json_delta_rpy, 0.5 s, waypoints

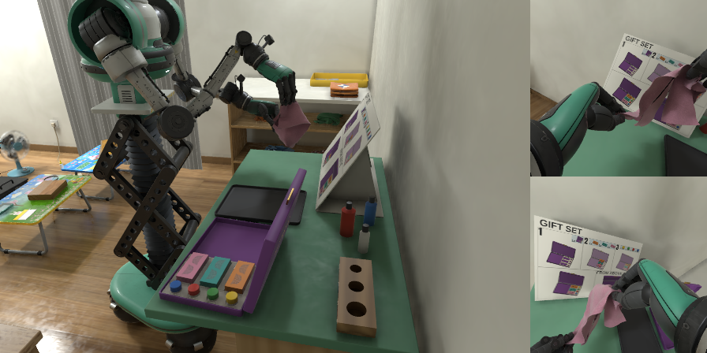R 506 -81 1077, 29 9 -95, 78 -60 18, 0, tips 13 40 124, 20 52 126, 3 51 126, -13 47 122, -28 49 110. L 464 7 958, 45 -65 -61, -85 -53 -7, 0, tips 13 -41 125, 21 -50 126, 4 -50 125, -13 -47 122, -27 -49 110. Base. Camera 499 -1200 1358, -6 89 -45, 100 6 -2

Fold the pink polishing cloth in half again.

{"right": {"position": {"x": -2.1, "y": -18.0, "z": -9.6}, "rotation": {"roll": 4.2, "pitch": -3.0, "yaw": 13.7}, "thumb": {"thumb_x": 3.0, "thumb_y": 16.6, "thumb_z": -6.1}, "index": {"index_x": -0.8, "index_y": -11.6, "index_z": -4.3}, "middle": {"middle_x": 0.9, "middle_y": -5.8, "middle_z": -2.9}, "ring": {"ring_x": 0.0, "ring_y": 0.7, "ring_z": -0.1}, "little": {"little_x": 0.1, "little_y": 0.0, "little_z": 0.0}}, "left": {"position": {"x": 7.9, "y": 29.6, "z": 48.8}, "rotation": {"roll": 15.1, "pitch": 7.0, "yaw": -10.7}, "thumb": {"thumb_x": 4.2, "thumb_y": -18.8, "thumb_z": -7.0}, "index": {"index_x": -0.9, "index_y": 11.3, "index_z": -4.2}, "middle": {"middle_x": 0.5, "middle_y": 5.9, "middle_z": -2.3}, "ring": {"ring_x": 0.0, "ring_y": 0.5, "ring_z": 0.0}, "little": {"little_x": 0.1, "little_y": 0.0, "little_z": 0.0}}}
